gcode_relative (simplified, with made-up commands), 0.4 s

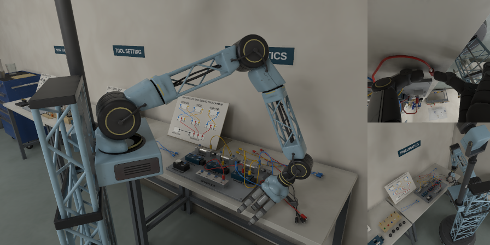R 582 -16 11, -41 39 -83, -81 -58 12, 21, tips 0 -23 158, 30 125 157, 0 21 160, -30 122 159. Camera 58 -880 795, 23 90 -37, 96 -27 -6

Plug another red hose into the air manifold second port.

G91 G1 X-1.5 Y-4.2 Z-2.1 A0.0 B0.0 C8.3 S20.7
